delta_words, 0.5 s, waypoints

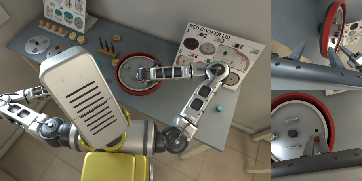R 64 812 499, 20 87 46, 92 0 -40, 16. L -195 851 486, 74 56 36, 59 -80 3, 66. Base. Camera 957, -2 89 46, 100 3 0

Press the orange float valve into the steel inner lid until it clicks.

R right 0 tipaway 0 close 16 L right 30 down 5 away 1 tipnear 3 ccw 6 tipright 20 B500500500
